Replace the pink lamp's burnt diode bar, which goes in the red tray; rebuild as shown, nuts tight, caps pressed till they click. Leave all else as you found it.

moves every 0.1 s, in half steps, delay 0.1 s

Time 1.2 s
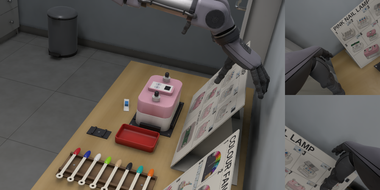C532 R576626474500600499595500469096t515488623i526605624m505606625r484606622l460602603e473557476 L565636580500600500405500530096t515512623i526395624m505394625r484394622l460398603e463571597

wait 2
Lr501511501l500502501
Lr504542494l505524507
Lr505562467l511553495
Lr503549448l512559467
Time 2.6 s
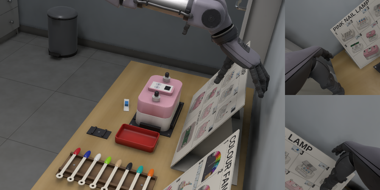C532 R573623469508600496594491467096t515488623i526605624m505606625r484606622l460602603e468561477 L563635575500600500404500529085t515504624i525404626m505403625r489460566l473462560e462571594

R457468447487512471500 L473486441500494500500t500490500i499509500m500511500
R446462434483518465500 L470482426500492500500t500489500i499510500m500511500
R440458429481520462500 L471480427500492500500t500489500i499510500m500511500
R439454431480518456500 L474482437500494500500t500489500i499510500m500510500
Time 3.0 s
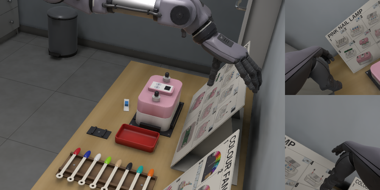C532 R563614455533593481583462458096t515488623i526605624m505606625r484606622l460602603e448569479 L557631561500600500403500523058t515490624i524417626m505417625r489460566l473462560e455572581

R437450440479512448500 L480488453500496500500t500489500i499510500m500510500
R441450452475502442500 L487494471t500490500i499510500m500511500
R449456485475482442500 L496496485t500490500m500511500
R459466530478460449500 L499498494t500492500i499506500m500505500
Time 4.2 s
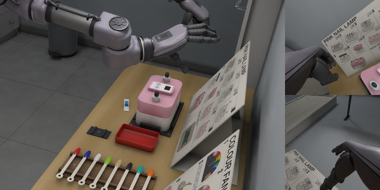C532 R543610483579556526551417522096t515488623i526606624m505606625r484606622l460602603e421572479 L555629555500600500402500521024t515473624i522433625m505433625r489460566l473462560e452572572

R468568561488450531500
R465570556484450535500
R467566545480456538500
R472558532476460537500
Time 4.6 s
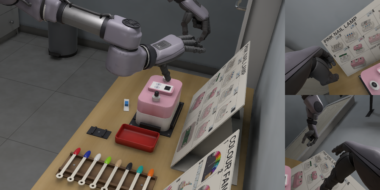C532 R534627496547578542557437553096t515488623i526606624m505606625r484606622l460602603e428572482 L555629555500600500402500521025t515474624i522433625m505433625r489460566l473462560e452572573

R480542518477470528500
R487526508480480520500
R492512504488488513500 L498500499
R499504502
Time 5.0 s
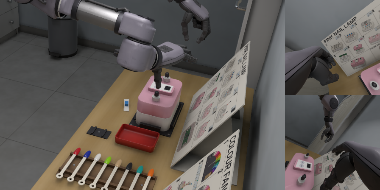C532 R531632498532587537556451567096t515488623i526606624m505606625r484606622l460602603e434571485 L555629555500600500402500521025t515474624i522433625m505433625r489460566l473462560e452572572

hold
R500500500
hold
Rt507504501i500503499m500501500
Rt537527501i501509496m500509499r500504499l500501500
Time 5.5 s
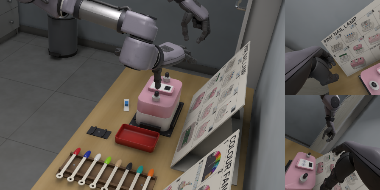C532 R531633497531588537556452567096t521491624i526607624m505607625r484606622l460602603e435571485 L555629555500600500402500521025t515474624i522433625m505433625r489460566l473462560e452572572

Rt557557487i503525486m500526493r499514495l499505497
Rt549581466i503530479m500533487r497528485l498510493
Rt508586454i503529476m500529484r497530480l496516486
Rt484559465i502515485m500518488l496516484
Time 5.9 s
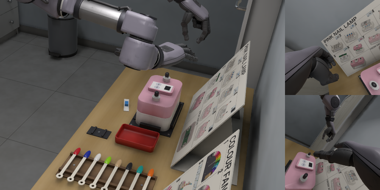C532 R531633497531588537556452567051t580573592i529636605m505641613r481634608l458612596e435571485 L555629555500600500402500521025t515474624i522433625m505433625r489460566l473462560e452572572

Ri501504496m500510491r499509492l498507493
Rt490508497i500498502m500501498l499503497
Rt494498506i499492508m500469518r501488510l500499501
Rt491490513i498483514m500416510r506444522l506475514
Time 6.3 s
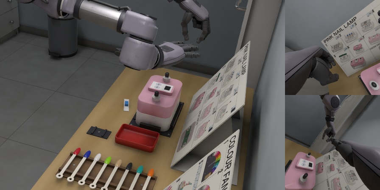C532 R531633497531588537556452567025t560600578i530638603m505641615r480640603l457618590e435571485 L555629555500600500402500521025t515474624i522433625m505433625r489460566l473462560e452572572

Rt483484515i498480515m500397467r509404495l514433506
Rt476483512i498478513m500431439r507414452l516423470
Rt481490505m500478450r503457440l509451450
Rt490489501i500496502
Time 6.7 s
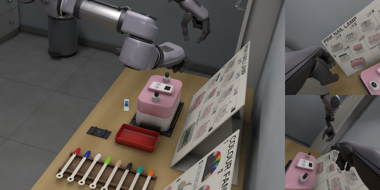C532 R531633497531588537556452567000t537589596i527613620m505540570r489536571l473536569e435571485 L555629555500600500402500521025t515474624i522433625m505433625r489460566l473462560e452572572

Rt498490499i500497501m500501494
Rt498490495r500500496l500500496
Rt498492498r500500498 B495500500
B482500500
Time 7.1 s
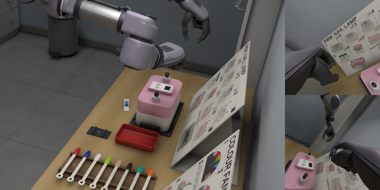C532 R531632497531587537556452567000t533580595i526610621m505541564r489537559l473536555e434571485 L554629555500600500402500521025t515474624i522433625m505433625r489460566l473462560e451572573

Rt499498500 B467499500
B458499500
B458499500
B469499500
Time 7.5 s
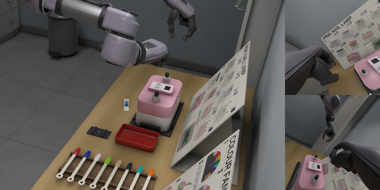C532 R512633503531588537556452567000t532578595i526610621m505541564r489537559l473536554e419571490 L536630560500600500402500521025t515474624i522433625m505433625r489460566l473462560e436572577

B487499500
hold
hold
hold
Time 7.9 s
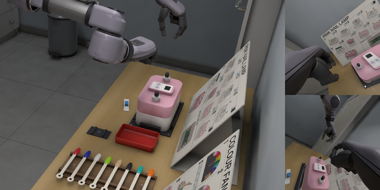C532 R512632503531587537556452567000t532578595i526610621m505541564r489537559l473536554e415571491 L536629560500600500402500521025t515474624i522433625m505433625r489460566l473462560e433572578

hold
hold
hold
R500510500e500510500 L500510500e500510500
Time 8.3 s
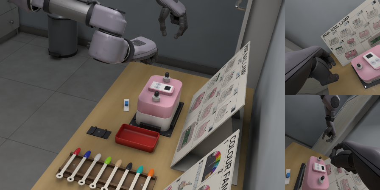C532 R512633503531588537556452567000t532578595i526610621m505541564r489537559l473536554e416571490 L535629560500600500402500521025t515474624i522433625m505433625r489460566l473462560e433572578

R500528500e500528500 L500528500e500528500
R500542500e500540500 L500542500e500540500
R500546500e501542498 L500546500e500542500
R500546500e501542498 L500546500e500542500
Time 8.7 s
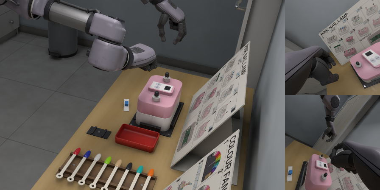C532 R512642503531588537556452567000t532578595i526610621m505541564r489537559l473536554e416579490 L535639560500600500402500521025t515474624i522433625m505433625r489460566l473462560e433579578

R500538500e499542502 L500536500e500542500
R500522500e496530502 L500520500e498530499
R500506500 L500506500
hold
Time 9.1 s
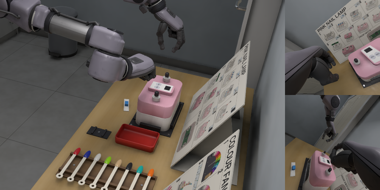C532 R512646503531588537556452567000t532578595i526610621m505541564r489537559l473536554e415585491 L535642560500600500402500521025t515474624i522433625m505433625r489460566l473462560e433585578

hold
hold
R500502500
R499514502 L501490498500504500500
R499530502 L501478496500510500500
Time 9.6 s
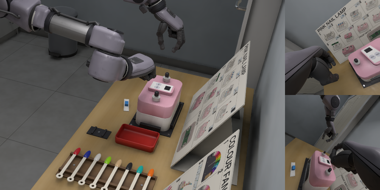C532 R512646503531588537556452567000t532578595i526610621m505541564r489537559l473536554e416585490 L535642560500600500402500522025t515474624i522433625m505433625r489460566l473462560e433585578

R498554503 L499478487500530500500
R495574504 L498488479500552500500
R495578504 L498498469500576500500
R496572505 L497506460499596502500
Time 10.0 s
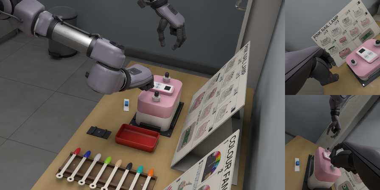C532 R511661504531587537556451567000t532578595i526610621m505541564r489537559l473536554e422584485 L535639556500600501417500556025t515474624i522433625m505433625r489460566l473462560e437586582

R499554502 L499508457499606502500
R500536500 L500508456497608500500
R500524500 L497510456497606500500
R500518500 L498512459499600502500
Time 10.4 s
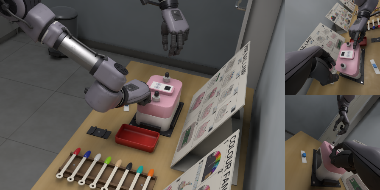C532 R510671504531587537556452567000t532578595i526610621m505541564r489537559l473536554e431582481 L534641546501600500483500599025t515474624i522433625m505433625r489460566l473462560e454584583

R501510498 L499518467499580502500
L499528474499558502500
L498532486499534502500
L499528494500514500500
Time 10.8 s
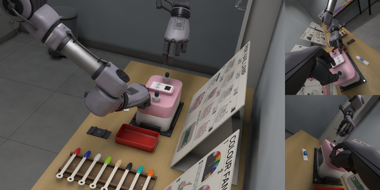C532 R511672504531587538556451567000t532578595i527613620m505541564r489537559l473536554e433581480 L534647540500600500528500596025t515474624i522433625m505433625r489460566l473462560e468580576

Ri500497502 L500520500
Ri500496502 L500512500
R499502502i499495502 L500504500
L500502500
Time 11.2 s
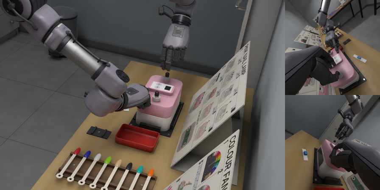C532 R511672504531587538556451567000t532578595i527613620m505541564r489537559l473536554e433581479 L534649540500600500530500595025t515474624i522433625m505433625r489460566l473462560e469580576

Ri499494502
hold
hold
Ri499494503
Ri499493503
hold
Ri499494502
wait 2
R498508499i499494502 L500508500
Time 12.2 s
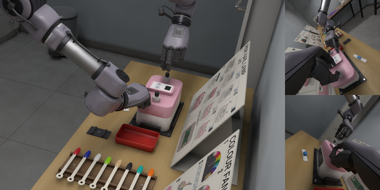C532 R511671504531587538556451567000t532578595i527611621m505541564r489537559l473536554e432581480 L534650540500600500530500595025t515474624i522433625m505433625r489460566l473462560e469580576

R498512499i499493502 L503516500
L504524498
R497508500i499490503 L503528500
R497508500 L500526500
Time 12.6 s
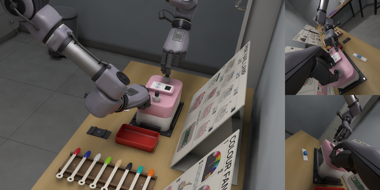C532 R511672504532587538555450567000t532578595i527613620m505541564r489537559l473536554e434581479 L535654540500600500530500595025t515474624i522433625m505433625r489460566l473462560e471579575

Ri499489504 L499518502
L500510500
hold
Ri499488504
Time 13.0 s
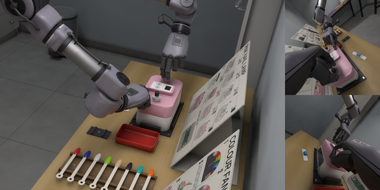C532 R511672504532587539555450567000t532578595i527613620m505541564r489537559l473536554e434581478 L535657540500600500530500595025t515474624i522433625m505433625r489460566l473462560e473578575

Ri499487504
Lt500498500i500501500m500502500
Ri499486505 Lt500494500i500504500m500505500
Lm500505500
Lt500495500i500504500m500505500
Ri499486504 Lt500495500i500504500m500505500
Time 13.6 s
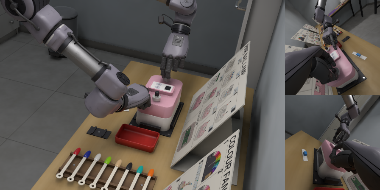C532 R511672504532586539555450566000t532578595i527612621m505541564r489537559l473536554e434581478 L535657540501600500530500595015t515468625i522437625m505438625r489460566l473462560e472578575

Lt500495500i500504500m500505500
Ri499485504 Lt500495500i500505500m500505500
Lt500500499i500505500m500501500
Lt500501499i500505500
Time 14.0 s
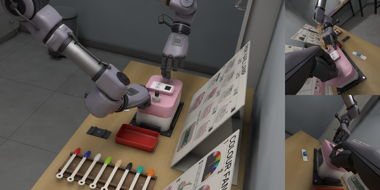C532 R511672505532586539555450566000t532578595i527611621m505541564r489537559l473536554e434581478 L535657540501600500530500595008t515465625i521442626m505442626r489460566l473462560e472578575

Ri499485505 Lt500492498i500502499m500504498r500500499l500500499
Lt501481494i500506497m500509496r500500497l500500497
Lt502477492i499508496m500511495
Lm500511495r500500497l500500497
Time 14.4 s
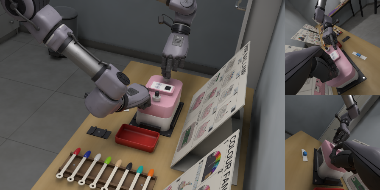C532 R511672504532586539555449566000t532578595i527611621m505541564r489537559l473536554e434581478 L535657540501600500530500595005t515464624i521443625m505443626r489460564l473462558e472578575

L498494499i499508497r500500497l500500498
L498490499t503479492m500512495r500500497l500500498
L500486500t503477491i499509497m500513494r500500497l500500498
L500484500t503476490i499510496m500513493r500499497l500500498
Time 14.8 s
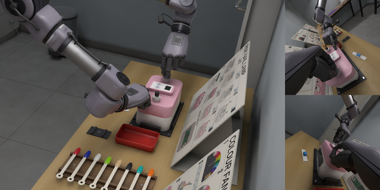C532 R511672504532586539555449566000t532578595i527611621m505541564r489537559l473536554e434581478 L535656540501600500530500596004t515463624i521443625m505443626r489460561l473462555e472578575

L497480500i499511496m500514493l500499498
Ri498484504 L497476500t502476489i499512495r500499497l500499498
L497484500t502475489r500499498l500499498
L500494500m500515492
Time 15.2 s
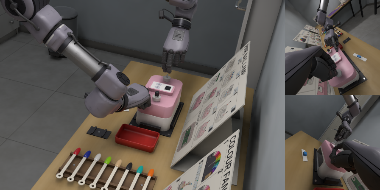C532 R511672504532586539555449566000t532578595i527611621m505541564r489537559l473536554e434581478 L535651540501600500530500596004t516462624i521443625m505443626r488459557l473461552e470579575

hold
Li499512495r500499499l500499499
hold
hold
R497504498 L499492502t501480492i499509496m500512494l500499500
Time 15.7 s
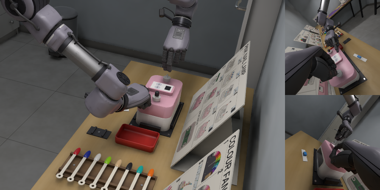C532 R511672504532586539555449566000t532578595i526610621m505541564r489537559l473536554e434581478 L535651540500600500530500595004t516462624i521443625m505443626r488457556l472460551e470579575

R497492498i498484504 L496484505499498502500t501485494i499507497m500510495
R496476499 L493488517499490502500t500488496i500505498m500508496
R496462499 L487498532500482500500t500489497i500504499
R497464500i499490501 L478518551500472500500t500491497m500507497
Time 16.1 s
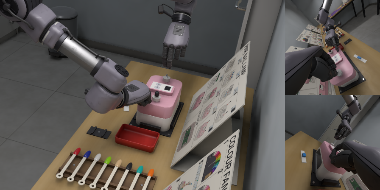C532 R511666504531587538556451567000t532578595i525595625m505541564r489537559l473536554e426583483 L533649544500600500523500597005t515463624i521443625m505443626r488457556l472459551e466581579

R500474500i501509498 L475536561500466500500t500491497i500503499m500506497
Ri501513497 L475554566500464500500t500492497
Ri501514497 L473566564500464500500t500492498
R499500502i501508498 L477576560500466500500t500493498i500502500m500505498r500500501l500501501
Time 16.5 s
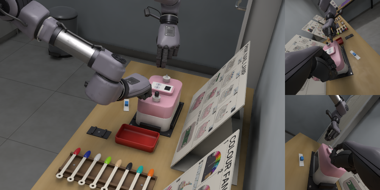C532 R510663504531588537556452567000t532578595i526606622m505541564r489537559l473536554e423584485 L528659558500600500496500600006t515464624i521443625m505443626r488457556l472459551e456584592

L479582554500470500500
R500500500 L486578537500480500500r500501502
L491572523501486498500l500500501
L497564510t500493498
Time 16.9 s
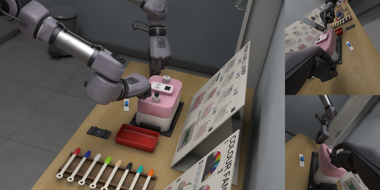C532 R511663504531588537556452567000t532578595i526610622m505541564r489537559l473536554e423584485 L524678567499600500479500598006t515464625i521443625m505443626r488458558l472460552e456584595

L496560505
L500544500
L501528498t500494498r500500501
L500514500500500500500
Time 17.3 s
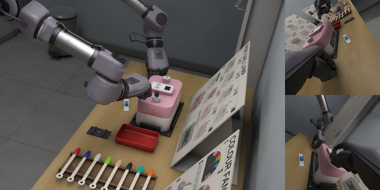C532 R511663504531588537556452567000t532578595i526610622m505541564r489537559l473536554e423584485 L524686567500600500479500598006t516464625i521443625m505443626r488458558l472460553e465582592

L500504500l500501501
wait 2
Lt499497499i500501499m500502499
Lt500499500i500501500m500501500l500499499
Lt500501500i500499500m500499500
